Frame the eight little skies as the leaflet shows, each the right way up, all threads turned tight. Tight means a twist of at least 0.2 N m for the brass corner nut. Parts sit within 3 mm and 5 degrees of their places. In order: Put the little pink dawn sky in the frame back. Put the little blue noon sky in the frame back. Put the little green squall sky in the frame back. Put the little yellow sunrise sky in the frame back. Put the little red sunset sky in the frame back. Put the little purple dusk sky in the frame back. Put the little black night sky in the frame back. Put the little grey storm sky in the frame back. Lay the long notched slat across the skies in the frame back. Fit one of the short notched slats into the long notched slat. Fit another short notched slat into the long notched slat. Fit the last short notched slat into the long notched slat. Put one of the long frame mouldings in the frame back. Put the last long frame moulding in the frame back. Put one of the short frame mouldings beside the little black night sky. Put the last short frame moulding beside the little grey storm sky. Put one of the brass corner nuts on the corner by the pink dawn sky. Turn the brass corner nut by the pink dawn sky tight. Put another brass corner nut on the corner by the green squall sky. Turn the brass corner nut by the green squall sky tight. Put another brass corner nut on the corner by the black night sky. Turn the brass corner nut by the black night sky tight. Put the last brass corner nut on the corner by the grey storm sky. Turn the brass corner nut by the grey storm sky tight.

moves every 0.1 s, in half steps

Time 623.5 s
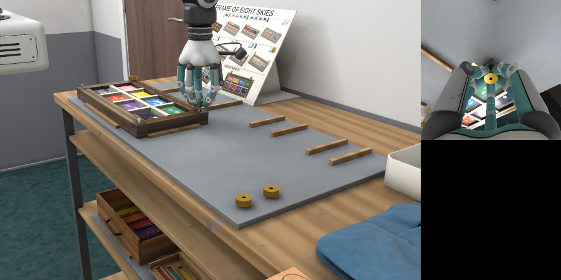C521 R495574513500600500410500456020t500482646i518494646m511514646r489514646l483494646e448429476

hold
hold
hold
R500492497
R500486497
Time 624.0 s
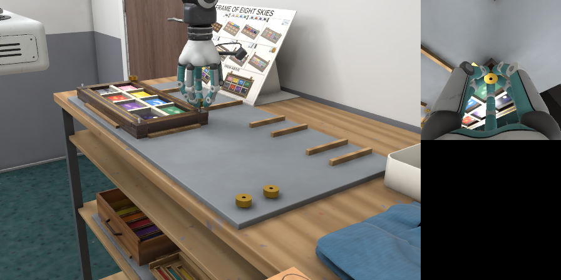C521 R495574513499600500410500456020t500482646i518494646m511514646r489514646l483494646e448429476

hold
hold
hold
R500488494500504500500
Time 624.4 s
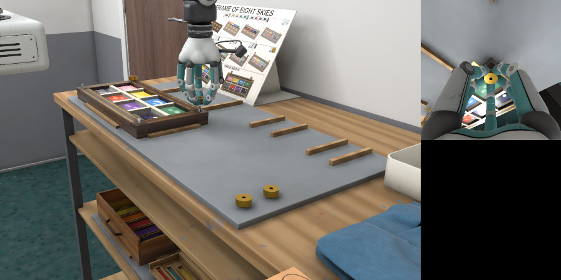C521 R495573513500600500410500456020t500482646i518494646m511514646r489514646l483494646e447428475

R501478487500512500500
R505474474500530500500
R508480461500550500500
R513504447500568500500
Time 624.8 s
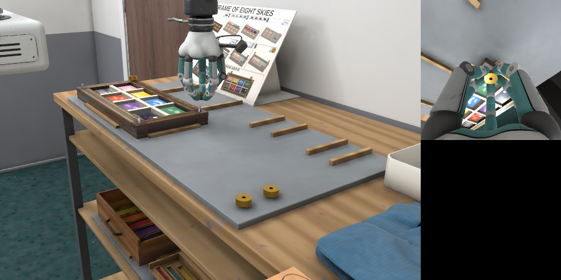C521 R496569509500600500403500477020t500482646i518494646m511514646r489514646l483494646e446425472

R514532440499578499500
R513548444499574499500
R509550454500562500500
R504538469500540500500
